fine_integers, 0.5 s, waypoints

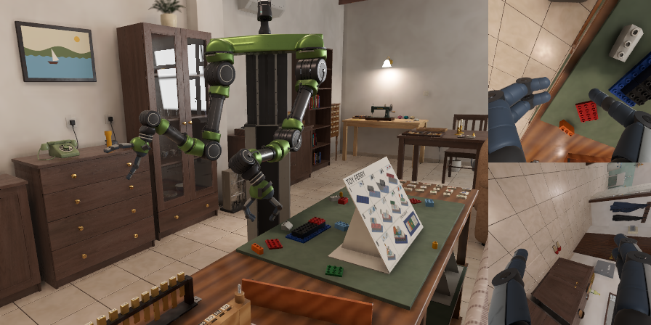R 465 -592 1056, 61 -60 -52, 36 -38 85, 126, tips 0 -75 146, 12 74 147, -12 74 147. L 589 19 866, 2 1 -100, 8 100 1, 53, tips 0 36 132, 12 -35 134, -12 -34 134. Base. Camera 1841 123 1350, -97 -13 -20, -13 99 -3
46512,-59213,105648,19960,8225,4779,12610,0,-7487,14558,1152,7368,14672,-1152,7367,14672,58941,1896,86597,1231,31171,159,5315,0,3571,13242,1152,-3467,13379,-1151,-3441,13389,0,0,0

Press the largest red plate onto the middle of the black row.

46849,-59457,105370,19972,8230,4769,12610,0,-7483,14560,1152,7360,14675,-1151,7360,14675,59209,1719,86427,1235,31183,167,5325,0,3544,13250,1152,-3487,13377,-1151,-3409,13315,7921,-5971,1827
